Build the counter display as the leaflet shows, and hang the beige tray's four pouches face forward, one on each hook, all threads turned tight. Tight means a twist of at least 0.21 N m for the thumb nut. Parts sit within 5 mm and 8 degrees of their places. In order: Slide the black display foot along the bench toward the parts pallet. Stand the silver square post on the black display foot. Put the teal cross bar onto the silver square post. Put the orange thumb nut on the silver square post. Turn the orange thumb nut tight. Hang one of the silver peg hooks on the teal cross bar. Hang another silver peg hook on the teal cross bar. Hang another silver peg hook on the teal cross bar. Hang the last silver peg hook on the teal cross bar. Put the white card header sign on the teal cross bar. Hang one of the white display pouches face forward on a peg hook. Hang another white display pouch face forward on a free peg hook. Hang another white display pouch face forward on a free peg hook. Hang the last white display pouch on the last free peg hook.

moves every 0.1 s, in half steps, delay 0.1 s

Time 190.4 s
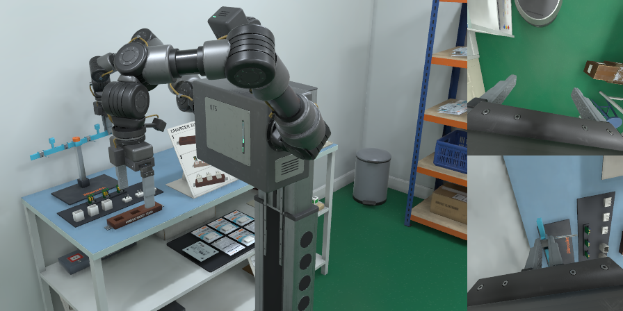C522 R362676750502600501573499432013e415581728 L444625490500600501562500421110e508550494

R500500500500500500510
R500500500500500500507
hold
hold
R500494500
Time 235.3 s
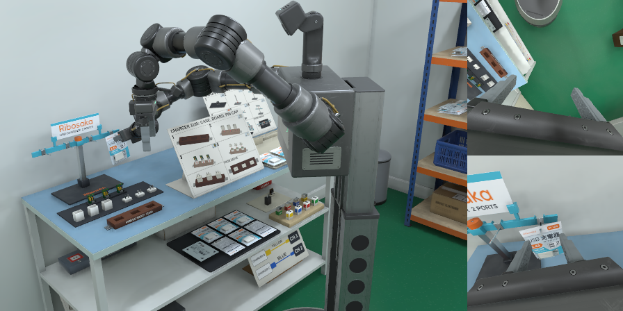C522 R380676741436541565568490573055e466616734 L438625574501600501503501400110e492550540

R560426555
R559432577
R561446586
R563458593
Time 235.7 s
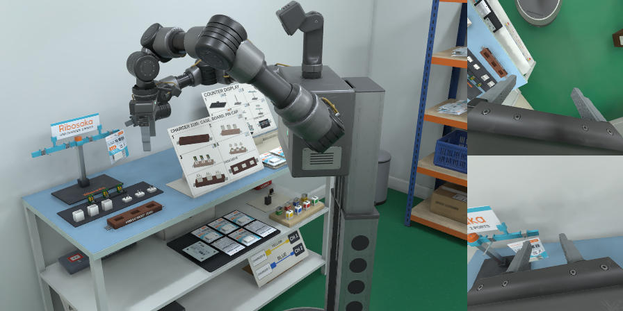C522 R392663754436541565568490573055e476609750 L438625574501600501503501400110e492550540

R564468595499502498500
R568480596495502495500
R568492596491500494500
R569500594488500491500e602496576
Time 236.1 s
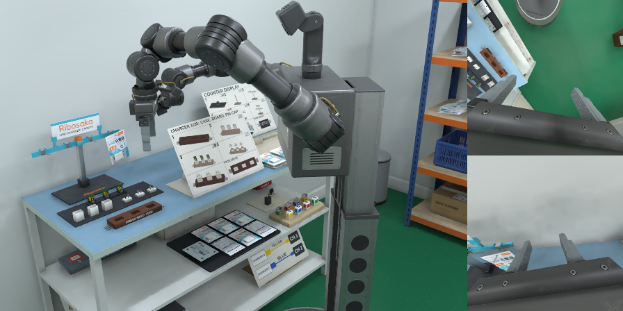C522 R404658773438545564568491573055e493606768 L438625574501600501503501400110e492550540

R571508593486500488506e599498567
R574514589485502488500
R577520586483502487512
R578526582483502487500
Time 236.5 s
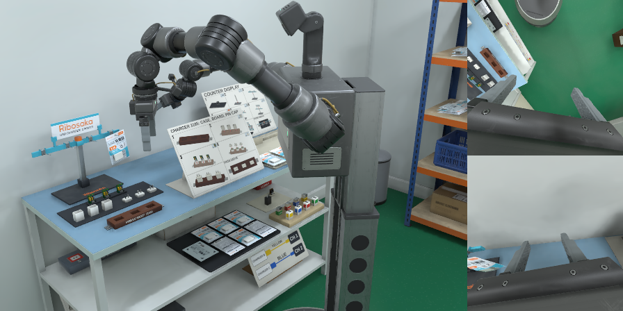C522 R419661792443557559568492573067e512607780 L438625574500600501503500400110e492550540

R582532581483500485507
R584536575481500485500
R587538570481500485506
R589542564481502485500
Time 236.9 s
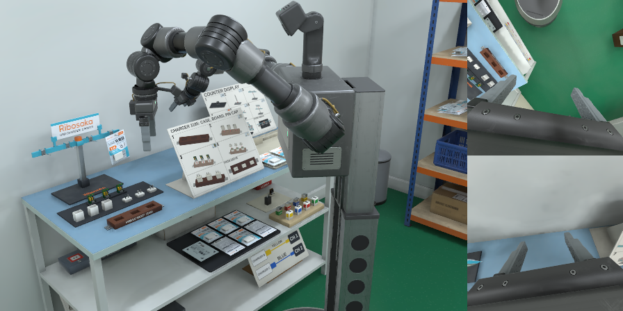C522 R435668808450570551567494574080e530611787 L438625574500600500503500400110e492550540

R593544557482502483506
R597546550482502483500
R600546546482502483505
R604548539479502484500
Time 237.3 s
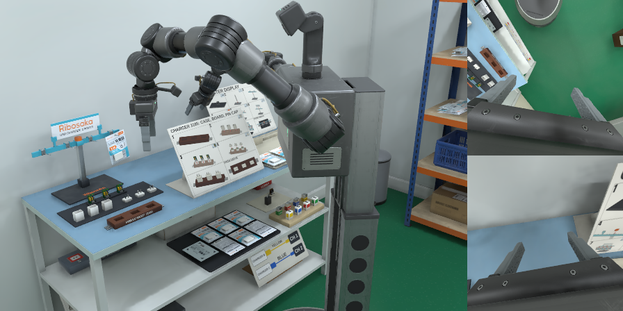C522 R454677819459581542568496574091e544615789 L438625574501600501503500400110e492550540

R605548533479502484505
R608548528480502482500e554520497
R608546524482502483503e548520498
R609546518480502482500e549518496
